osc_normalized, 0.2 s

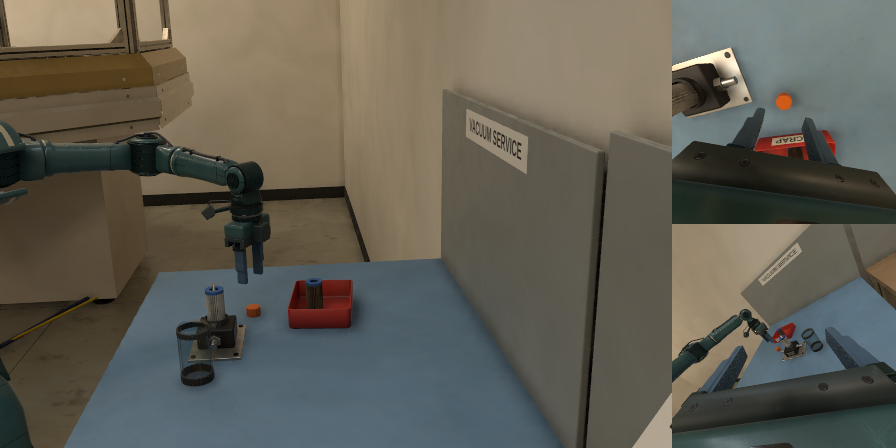R 399 -40 284, 56 83 -8, 74 -54 -40, 110. L 486 490 96, -1 0 -100, -14 99 0, 53. Base. Camera 1398 -575 596, -52 81 -27, 84 54 -3

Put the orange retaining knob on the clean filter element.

[0.000, 0.000, 0.000, 0.000, 0.000, 0.000, -1.00, 0.002, 0.006, -0.030, 0.000, 0.000, 0.000, 0.03, 0.000, 0.000, 0.000]
